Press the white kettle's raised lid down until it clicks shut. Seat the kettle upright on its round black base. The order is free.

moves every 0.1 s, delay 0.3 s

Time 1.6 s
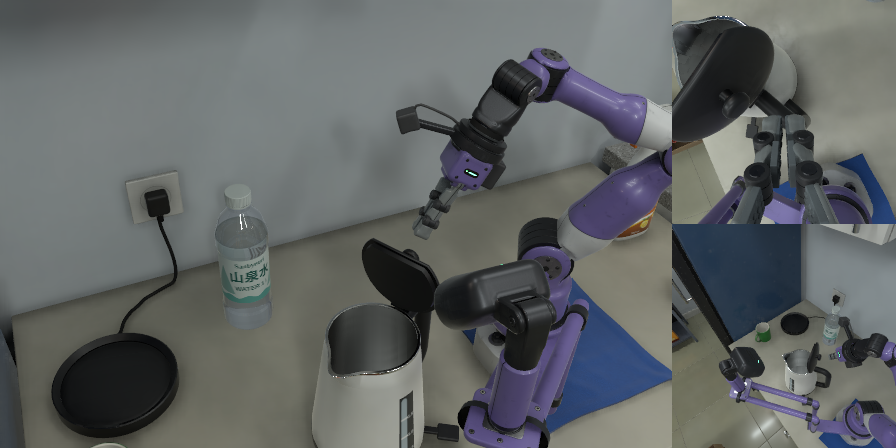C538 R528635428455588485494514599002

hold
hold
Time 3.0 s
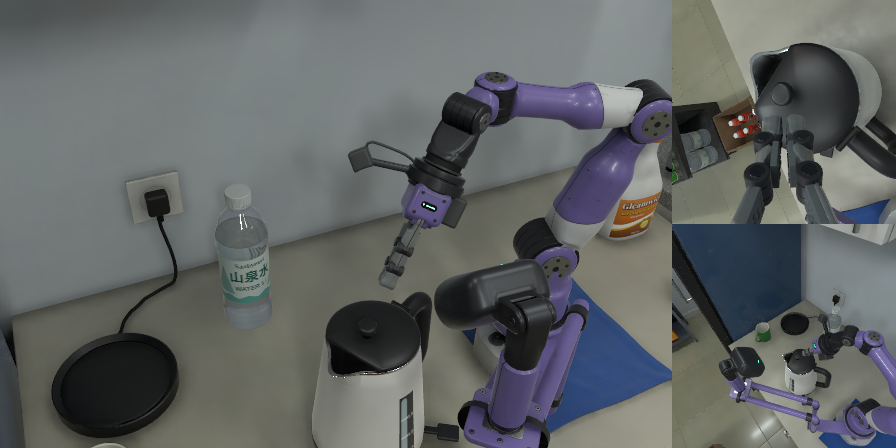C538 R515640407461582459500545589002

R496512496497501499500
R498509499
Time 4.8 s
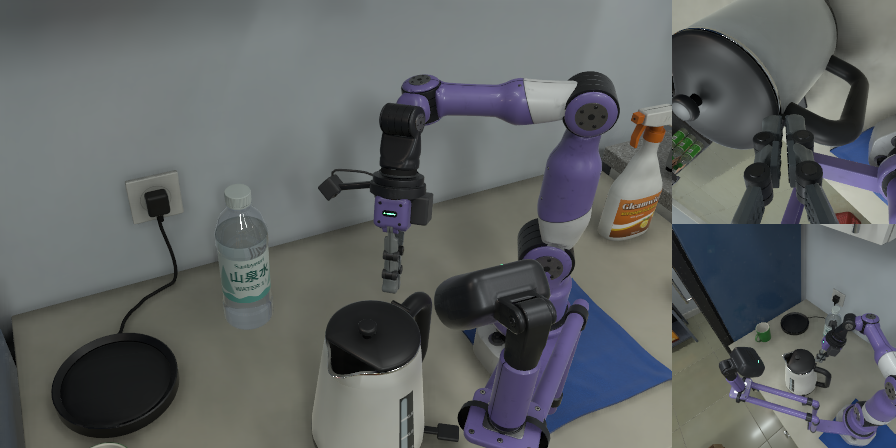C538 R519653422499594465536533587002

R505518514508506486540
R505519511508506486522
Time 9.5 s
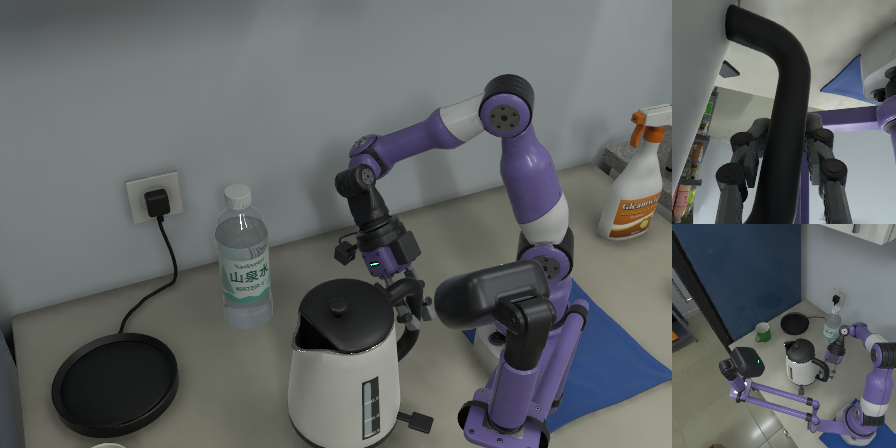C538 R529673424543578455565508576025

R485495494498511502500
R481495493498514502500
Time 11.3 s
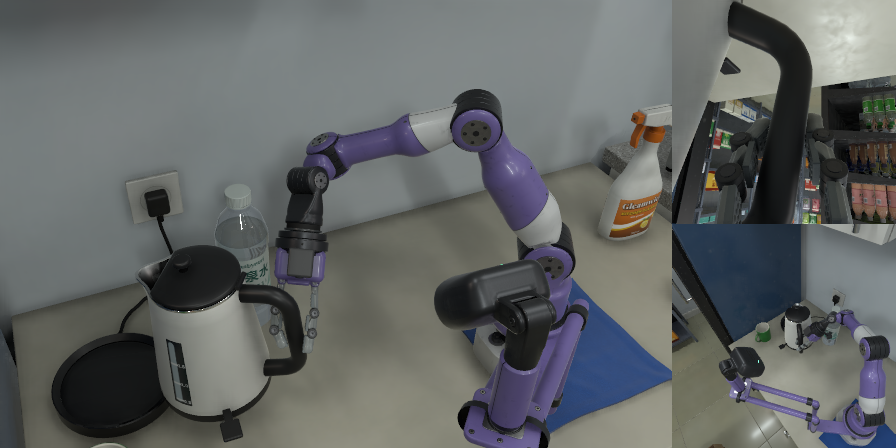C538 R485668408490576435599510496026

R456496491500516504500
R454496492501517504500
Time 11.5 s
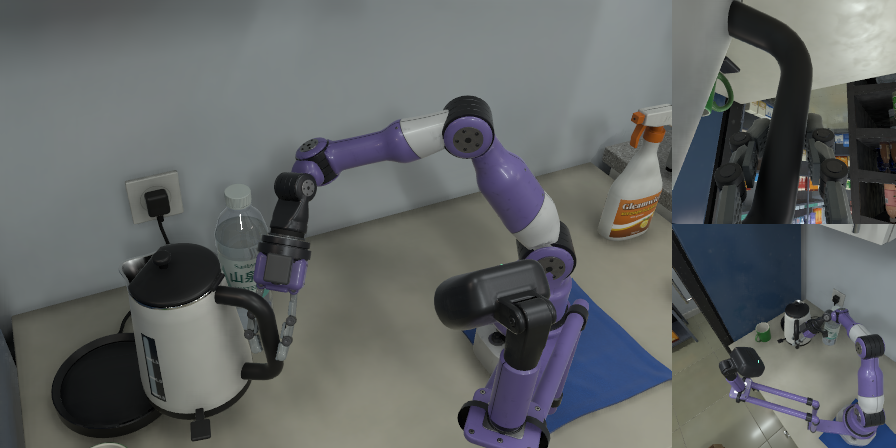C538 R476668406481575437598510483026

R454496493501517503500
R455496493501516504500
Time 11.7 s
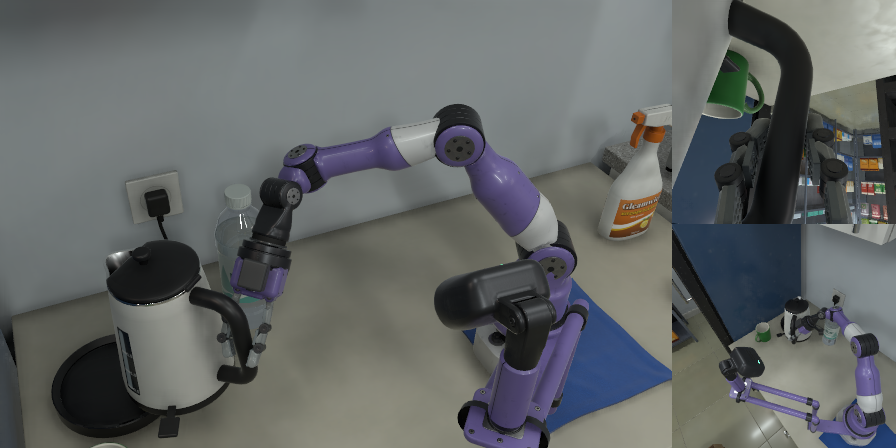C538 R467668403474575440595510472026

R461498493501514504500
R469501495501511503500
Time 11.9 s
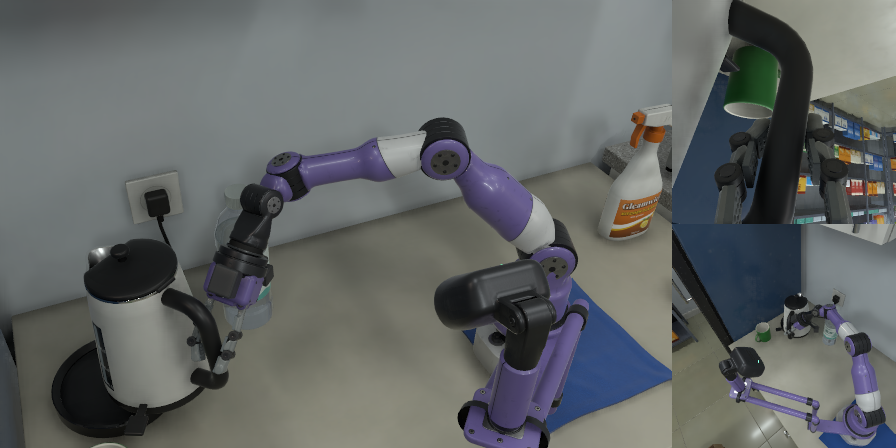C538 R460669402468575442592510463026

R480504498502507503500
R490506500
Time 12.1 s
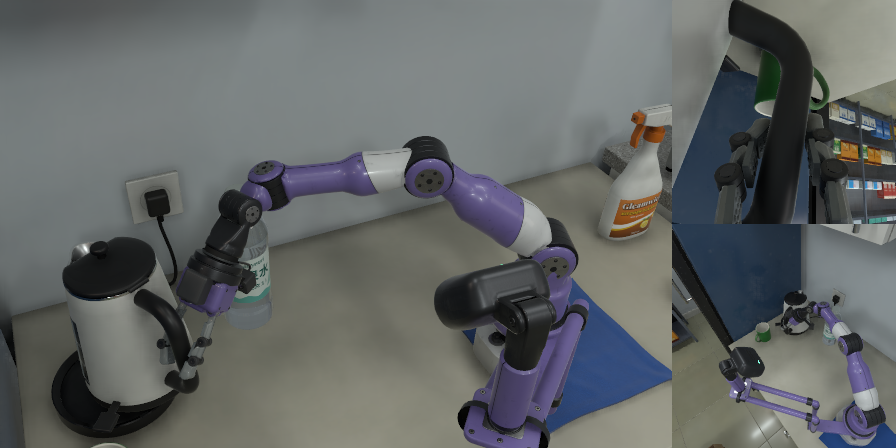C538 R450669400462575446587510452026

R496503500502501503500
hold
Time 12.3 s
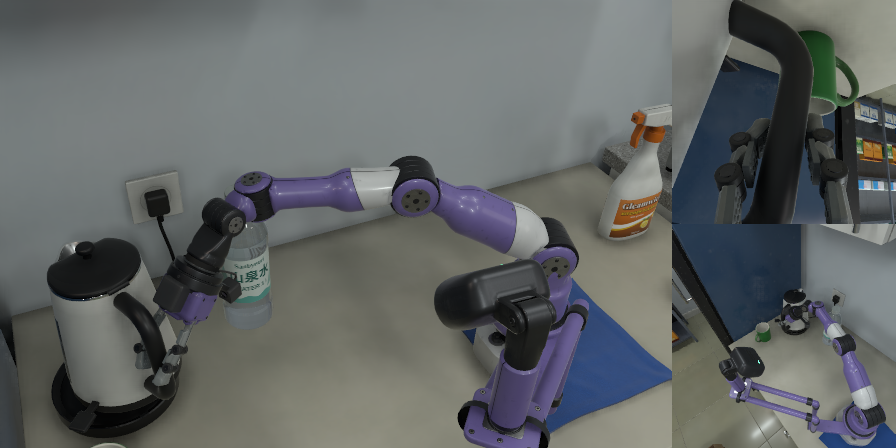C538 R442670398456575450581510443026

hold
R499496501504500502500
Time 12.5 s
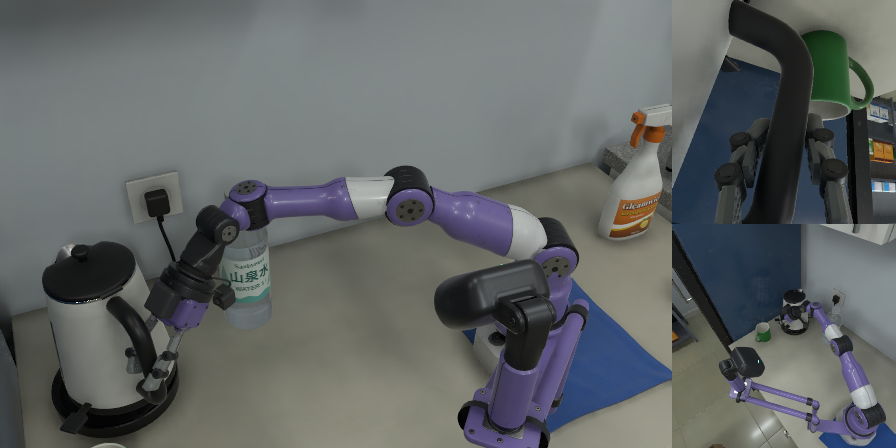C538 R439672398454575452580511441026

hold
R497499500504500503500
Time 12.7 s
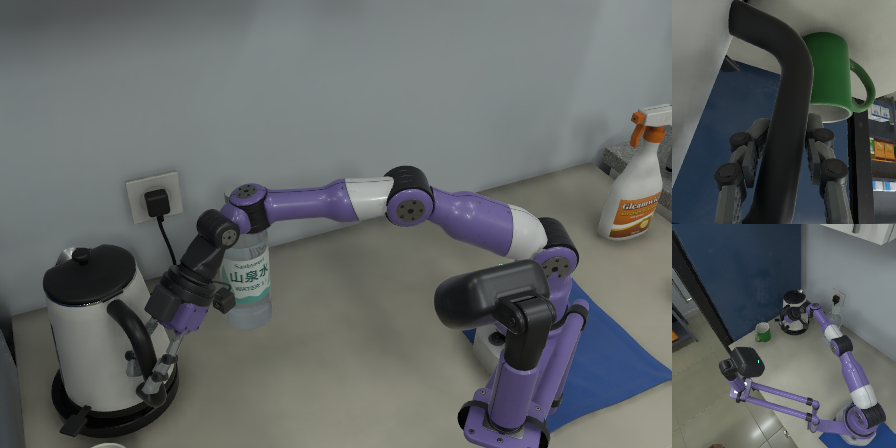C538 R439673398454574452579511440026

R493503499505500505500
R493506499
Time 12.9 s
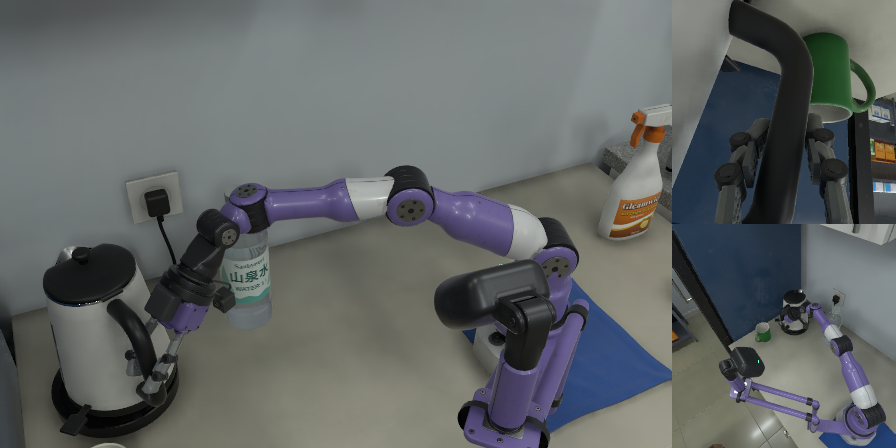C538 R439673398454575452579511440026

R496506500503500503500
R498506501
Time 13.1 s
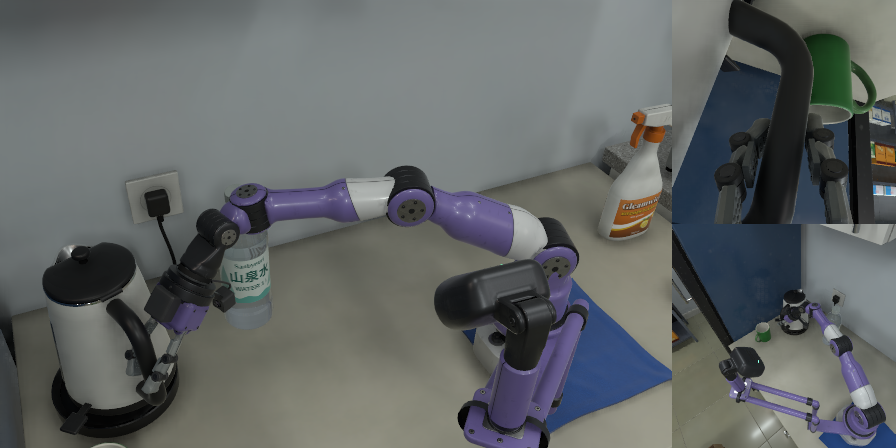C538 R439673398454575453579512440026

R499505501
R500503500
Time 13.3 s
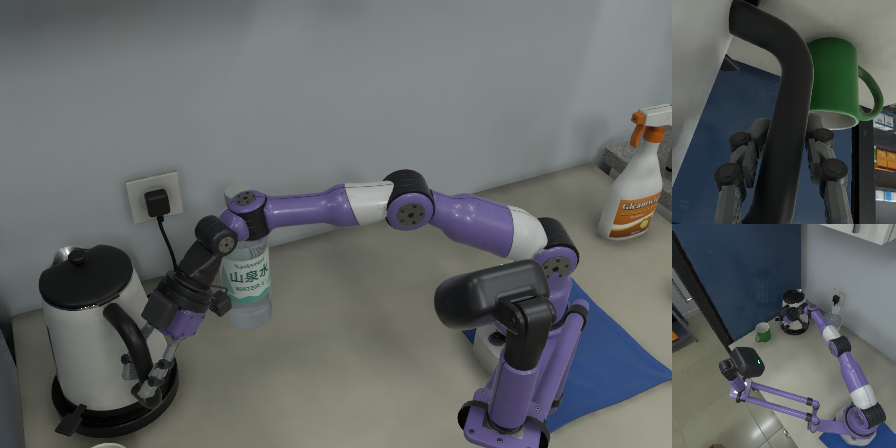C538 R438675398452575455579515441026

hold
hold
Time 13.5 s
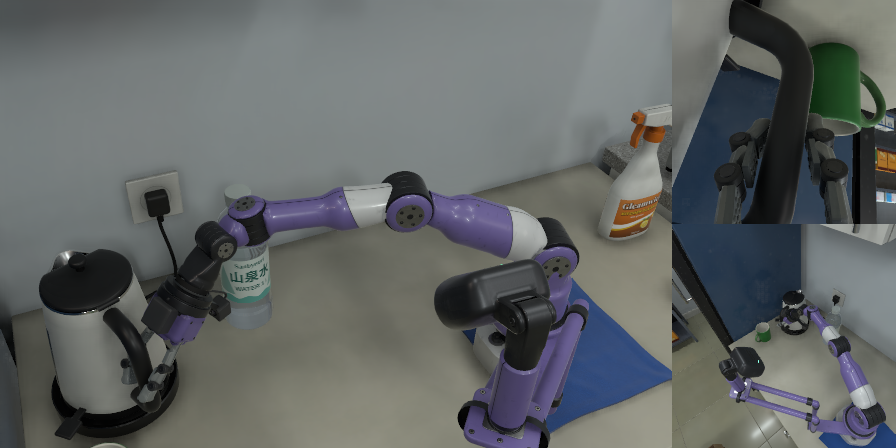C538 R437677398451575455579516441026

hold
R500498500501500502500
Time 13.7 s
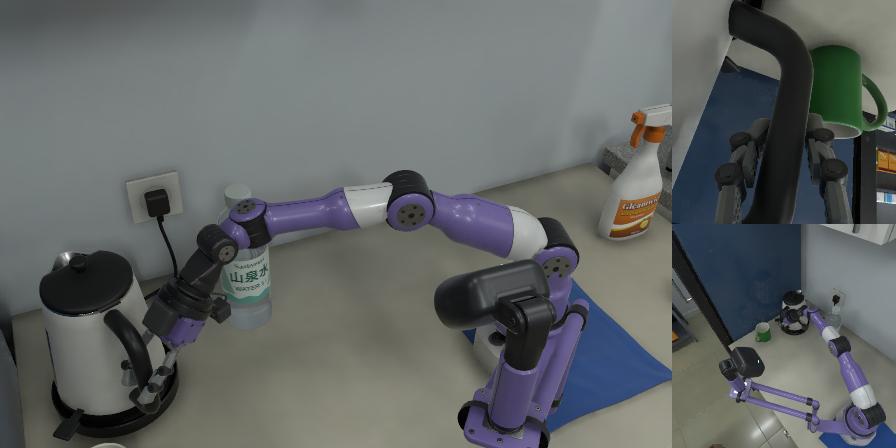C538 R437677398450574455579517441026

hold
hold
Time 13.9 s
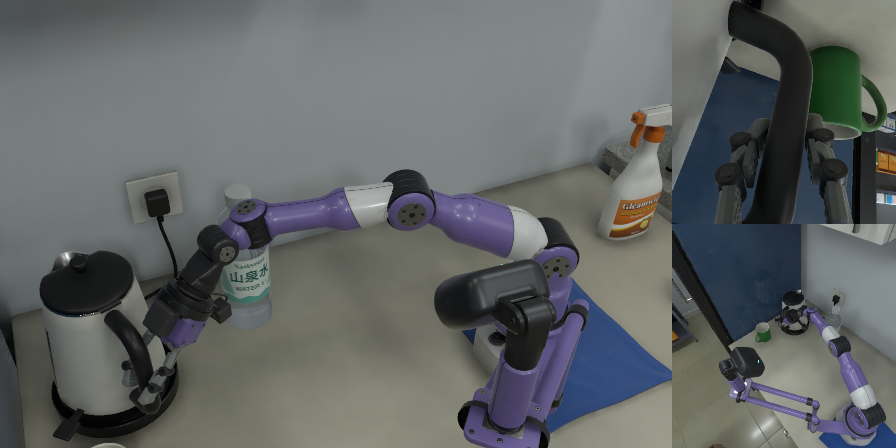C538 R438677398450575456579517441026

hold
R500498500501500502500
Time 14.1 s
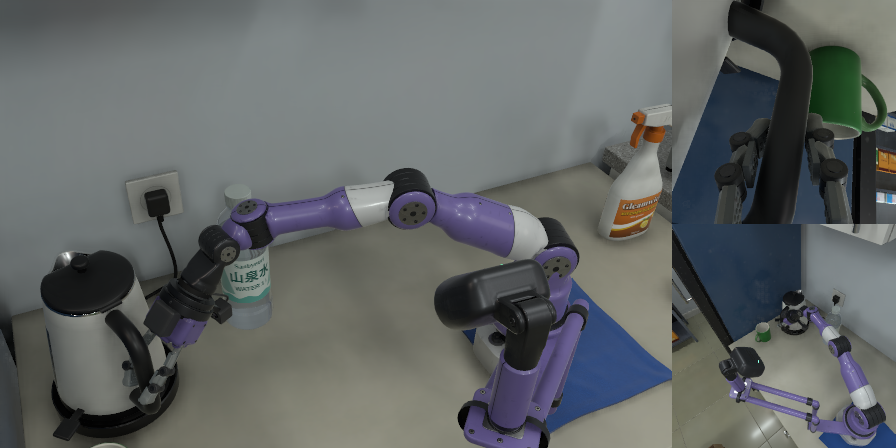C538 R438677398450574456579518441026

hold
hold
R500498501
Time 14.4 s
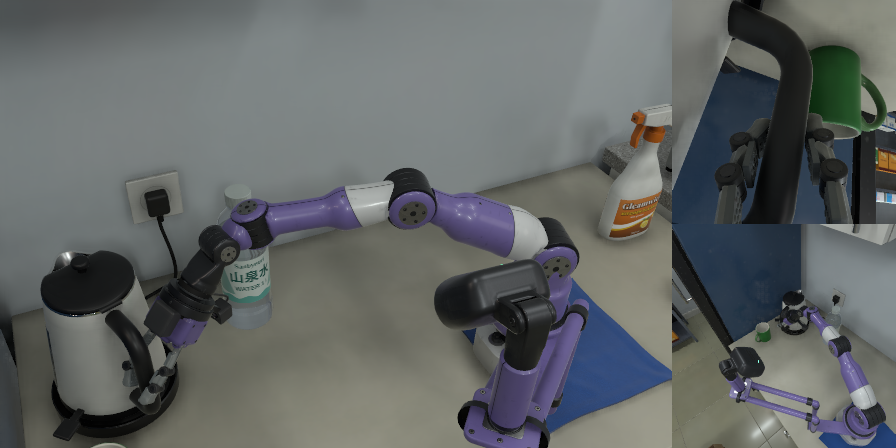C538 R438677398450574455579517441026

R499500500501500500523
hold
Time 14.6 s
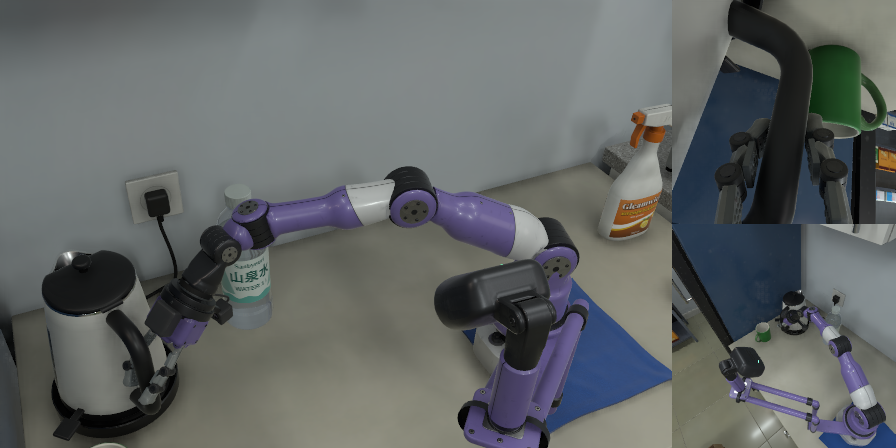C538 R438677398449574455578518441026

hold
hold
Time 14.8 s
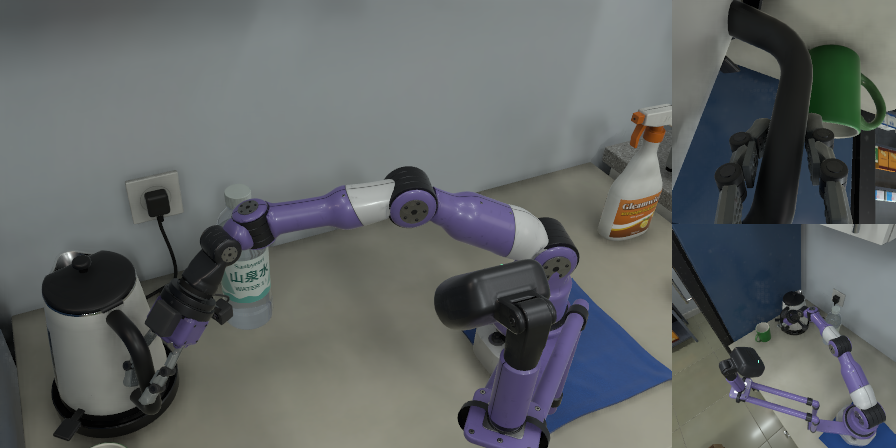C538 R438677398450574455579517441026

hold
R500501500500500500500
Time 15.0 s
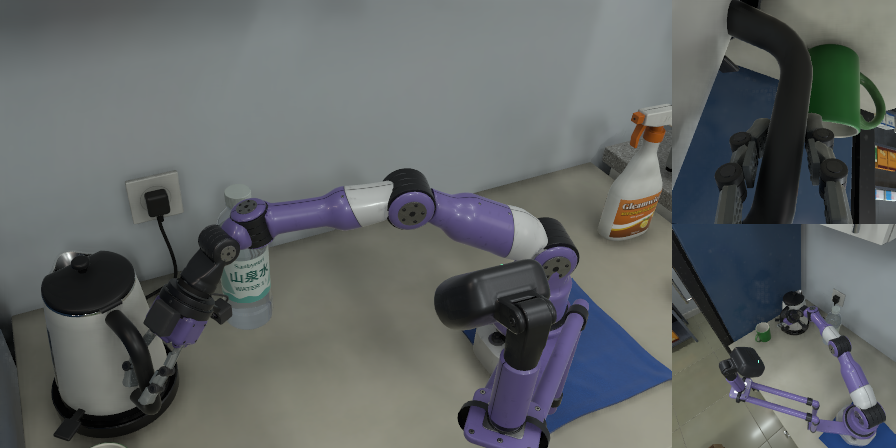C538 R438677397450574455579516441026

R501499501
R505493505501500498500
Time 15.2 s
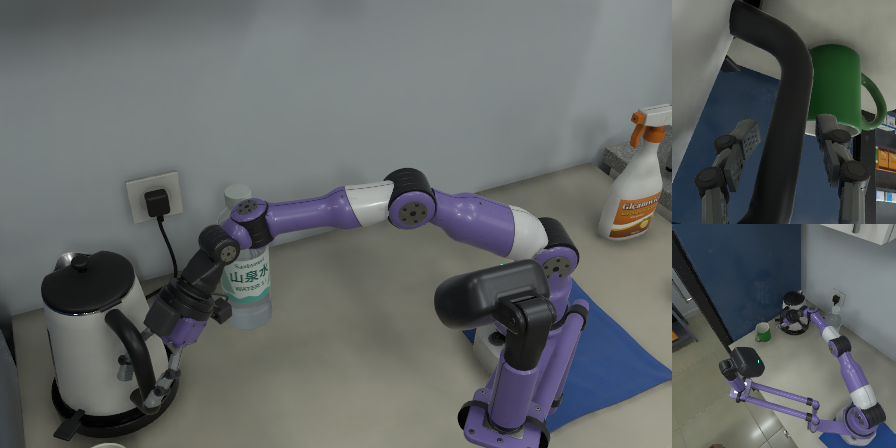C538 R438677398450574455579517441049

R510486509
R516479512
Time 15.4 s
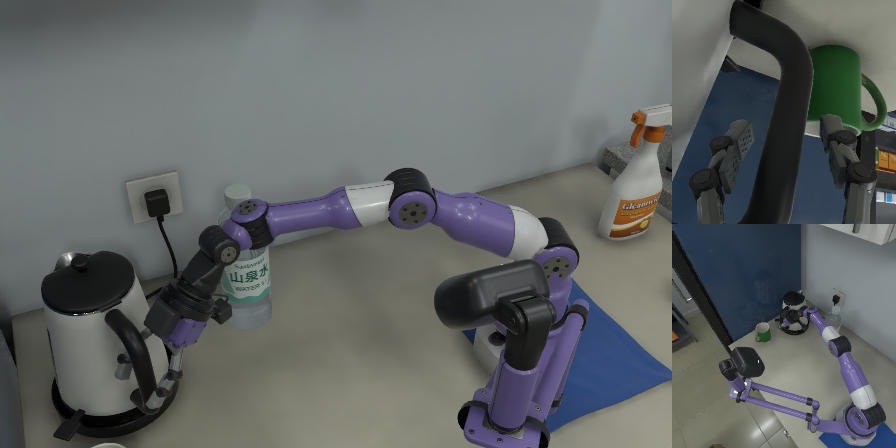C538 R438677397450574455579517441050

R521472513
R525466510
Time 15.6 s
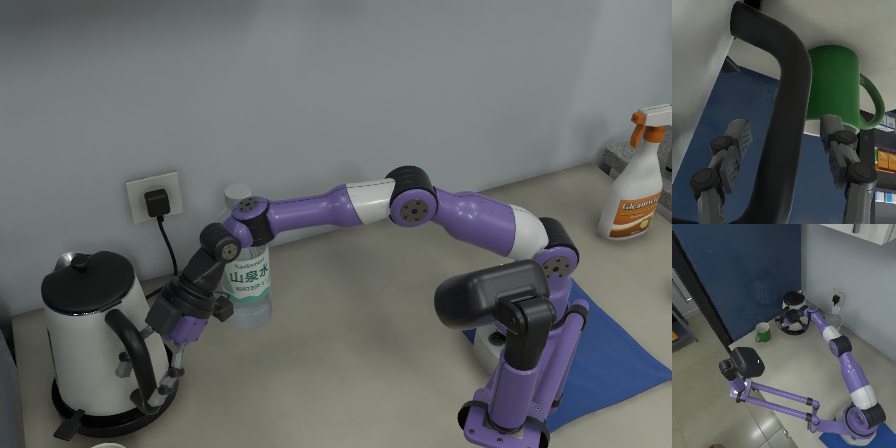C538 R439676398451575456579517441051

R527465506
R526467504
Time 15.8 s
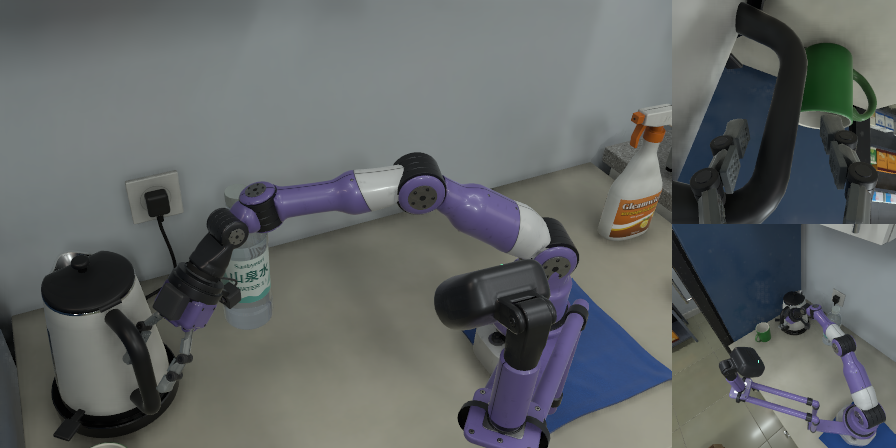C538 R441673400451575456579517441051

R522471502
R515480501
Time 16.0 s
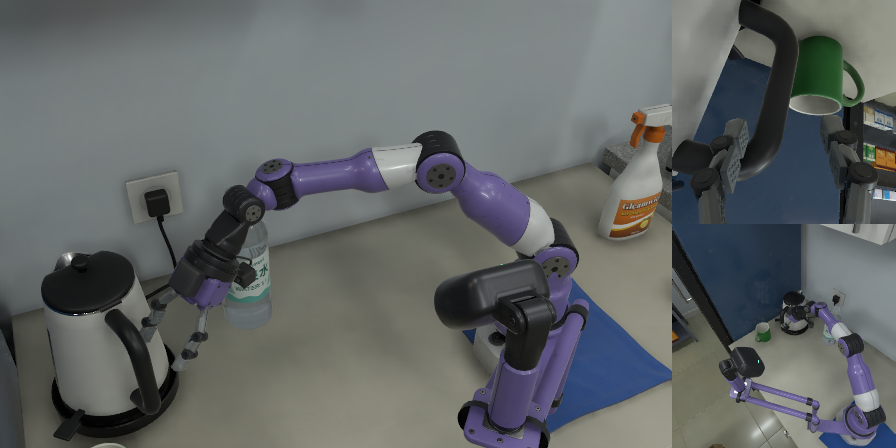C538 R448664403451575456579517441051

R509489501
R504495500
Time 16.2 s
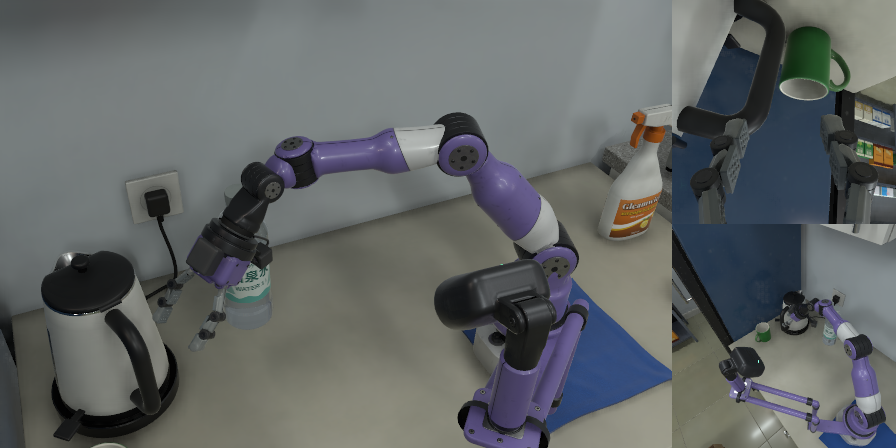C538 R452658404451575456579517441051

R501499500
R500500500
